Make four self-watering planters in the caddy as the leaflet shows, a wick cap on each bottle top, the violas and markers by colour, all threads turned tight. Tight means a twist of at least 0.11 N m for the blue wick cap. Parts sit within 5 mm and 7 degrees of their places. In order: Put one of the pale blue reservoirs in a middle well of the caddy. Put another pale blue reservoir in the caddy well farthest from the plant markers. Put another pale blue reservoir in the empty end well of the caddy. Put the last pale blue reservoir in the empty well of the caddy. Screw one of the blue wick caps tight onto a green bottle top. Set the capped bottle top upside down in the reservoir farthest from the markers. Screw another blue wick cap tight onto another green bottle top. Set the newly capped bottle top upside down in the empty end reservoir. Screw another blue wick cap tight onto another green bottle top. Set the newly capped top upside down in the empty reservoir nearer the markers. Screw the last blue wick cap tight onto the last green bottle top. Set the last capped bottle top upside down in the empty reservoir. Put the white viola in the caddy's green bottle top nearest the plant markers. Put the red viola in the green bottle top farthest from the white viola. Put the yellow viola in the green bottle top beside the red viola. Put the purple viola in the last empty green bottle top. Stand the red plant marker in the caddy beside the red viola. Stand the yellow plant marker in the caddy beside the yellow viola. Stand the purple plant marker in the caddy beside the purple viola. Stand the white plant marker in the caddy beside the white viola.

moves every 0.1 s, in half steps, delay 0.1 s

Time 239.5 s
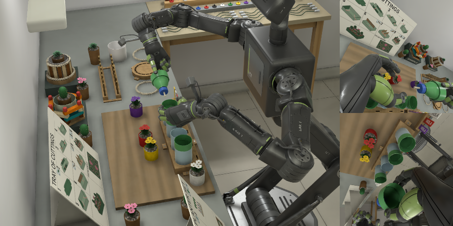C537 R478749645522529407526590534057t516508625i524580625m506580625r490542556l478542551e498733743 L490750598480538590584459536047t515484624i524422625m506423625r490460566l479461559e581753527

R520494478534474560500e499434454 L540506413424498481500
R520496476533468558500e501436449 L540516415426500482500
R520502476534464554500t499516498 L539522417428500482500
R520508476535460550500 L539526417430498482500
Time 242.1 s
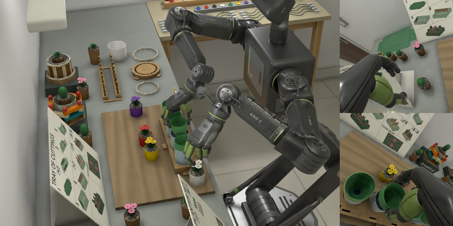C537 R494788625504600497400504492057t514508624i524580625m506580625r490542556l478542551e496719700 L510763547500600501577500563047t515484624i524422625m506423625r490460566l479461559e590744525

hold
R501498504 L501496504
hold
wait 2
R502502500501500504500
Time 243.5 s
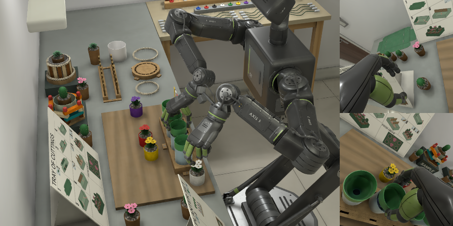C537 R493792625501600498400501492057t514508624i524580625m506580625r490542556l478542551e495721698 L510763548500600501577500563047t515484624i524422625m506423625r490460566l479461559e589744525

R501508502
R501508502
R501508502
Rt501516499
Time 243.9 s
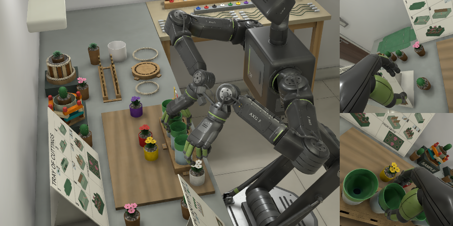C537 R493794625501600498400501492057t514508624i524580625m506580625r490542556l478542551e495722698 L510763548500600501577500563047t515484624i524422625m506423625r490460566l479461559e589744525

hold
R503500503
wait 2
Lt500503501i500495501m500498501r500500502
Lt499512502i499488502m499490502r500503513l501502506
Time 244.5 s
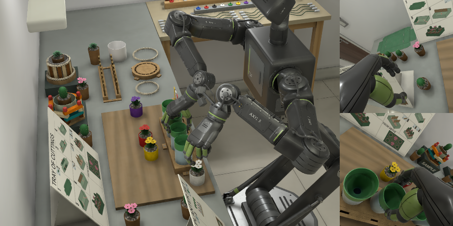C537 R493795625501600498400501492057t515508624i524580625m506580625r490542556l478542551e495722698 L510763548500600501577500563047t515484624i524422625m506423625r490460566l479461559e589744525

Lt500522500i498479500m498480501r497486542l500497529
Lt500524498i497480499m498476500r496452553l497472547
Lm498481498r496437540l493442539
Li499492498r499448515l493438515
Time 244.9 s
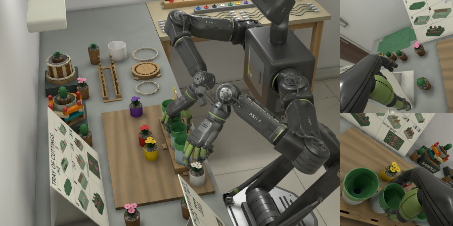C537 R493795625501600498400501492057t515508624i524580625m506580625r490542556l478542551e495722698 L510763548500600501577500563092t515507624i522399626m505401626r487435617l478450599e589744525

Lr501475500l496463498
Lr501489498l499484494
Ll500494497
Lt500498500i500501500m500502500r500499500l500499499
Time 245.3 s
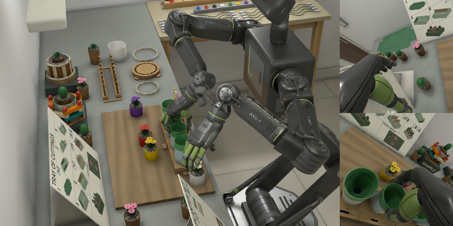C537 R493795625501600498400501492057t515508624i524580625m506580625r490542556l478542551e495722698 L510763548500600501577500563096t515512623i521396625m504394625r487395622l472399604e589744525

Rt501507500i500497500m500496499 L501498511498504500500t500485501i500512500m500513500r500512500l500509505
Rt500499500i500501500m500501500 L502498525498512500500i500511500l500507504
R501490504t500498500i500503500m500502500 L501498546500524500500t500493500i500509499m500512500r500512500e500496498
R500478506t500496500i500504500m500504500 L500498566500534500500t500496500r500505500l500504502e494494499
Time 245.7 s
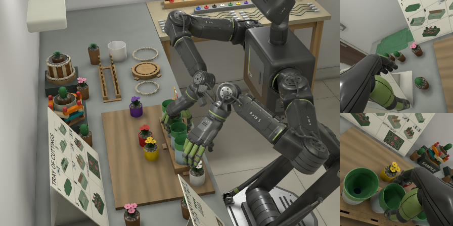C537 R493795625501600498400501492059t515506624i524581625m506581625r490542556l478542551e495722698 L510763551500600500581500558077t515499624i521408626m504406625r487405621l472404607e589744525

R496460517t500491500i500512500m500512500r500499502l500499502 L500506581500542502500t500495500m500502500
R493444537500504500500t500492500i500510500m500512500r500499504l501497503 L502520583500544500500t500498500i500501500m500501500
R487438561500506500500t500498500i500507500m500508500r500497505l501498505 L501538577500542500500
R482440578500506500500m500502500r500499506 L501562568500536500500
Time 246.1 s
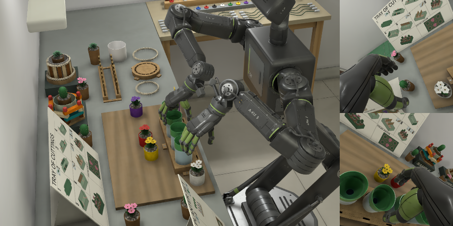C537 R492785630501600498400501494079t515498624i524592625m506592626r490541559l478540553e496718703 L511767567500600500595500530071t515496624i521409625m504409625r487409622l472408608e587744525

R480444590500508500500t500503500m500499500l500500502 L501580562500532500500
R479446594502508500500r500501503l500500502 L500590556500530500500
R479446594502508500500r500500502 L500590548500526500500
R479446594502508500500r500500502l500500502 L502584540500522500500
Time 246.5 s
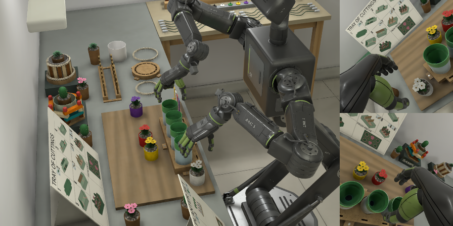C537 R487773650500600498400500499077t515501624i524592625m506592625r490540564l478539557e498711723 L511785580500600500600500507072t515497624i521410625m504409625r487409622l472408608e586749526

R476452595502508500500l500500502 L503568530500516502500
R478462597500508500500 L501548519500510502500
R477474601500510498500e543510593 L501526511
R476486605502510499500e547518590 L501508504500502500500
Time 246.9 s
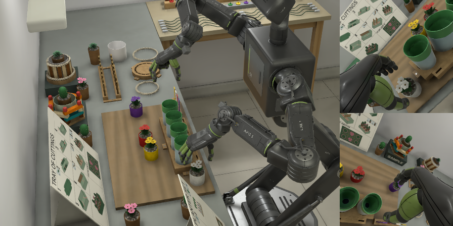C537 R482764671500600498400500506076t515501624i524592625m506592625r490540566l478539559e506711745 L511798586500600500600500496072t515497624i521410625m504409625r487409622l472408608e586754526

R476494605502510500500e548530586
R476498605502510500500e551538583
R473498607502510500500e555540576
R476498605502510500500e558544572
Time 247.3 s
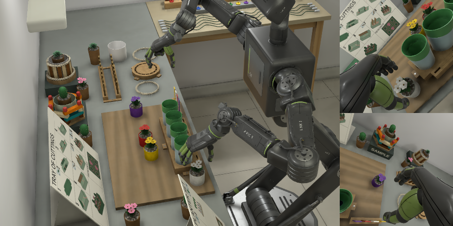C537 R477763694501600499401501513076t515501624i524592625m506592625r490540566l478539559e517717764 L511799586500600500600500495072t515497624i521410625m504409625r487409622l472408608e586754526

R477498601502508500500e557542560
R479500594502508500500e552538548
R483500574502506500500
R487498550502504500500
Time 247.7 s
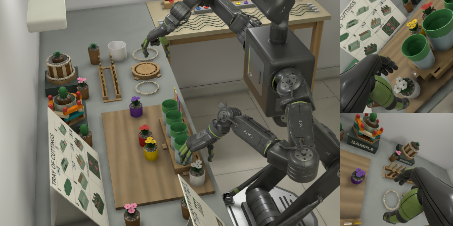C537 R472763716500600500402501520076t515501624i524592625m506592625r490540566l478539559e530726778 L511799586500600500600500495072t515497624i521410625m504409625r487409622l472408608e586754526

R493498527500504502500
R498496510500502502500
hold
hold
